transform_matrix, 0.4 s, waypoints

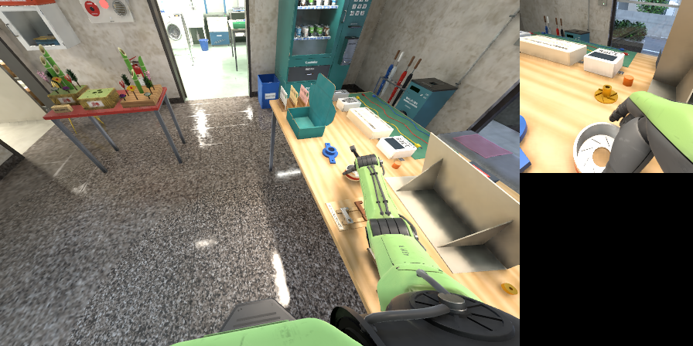R 626 -552 34, 43 6 -90, 13 -99 0, 72, tips 16 -12 123, 16 106 124, 6 44 74, -10 40 66. Base. Head -8 48. Camera 128 -12 653, 66 -9 -74, -14 -99 0
matrix: 0.893 0.131 0.431 0.626 0.116 -0.991 0.060 -0.552 0.436 -0.004 -0.900 0.034; gripper: 0.072; thumb: 0.016 -0.012 0.123; index: 0.016 0.106 0.124; middle: 0.006 0.044 0.074; ring: -0.010 0.040 0.066
base: 0.000 0.000 0.000
head: -0.142 0.838

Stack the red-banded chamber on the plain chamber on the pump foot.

matrix: 0.892 0.130 0.433 0.627 0.116 -0.991 0.059 -0.553 0.437 -0.003 -0.900 0.034; gripper: 0.059; thumb: 0.015 -0.001 0.125; index: 0.015 0.102 0.126
base: 0.000 0.000 -0.001
head: -0.144 0.840
